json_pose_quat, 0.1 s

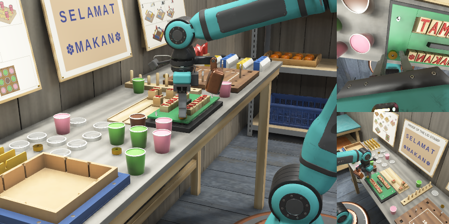R 391 23 57, 0 0 -100, 31 -95 0, 36. Camera -34 1165 455, 36 -88 -31, -93 -38 -1
{"arm": {"position": [0.391, 0.023, 0.057], "rotation": [0.001, 0.987, 0.159, -0.001], "gripper": 0.036}}

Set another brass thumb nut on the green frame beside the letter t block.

{"arm": {"position": [0.394, 0.030, 0.079], "rotation": [0.003, 0.984, 0.177, 0.000], "gripper": 0.039}}
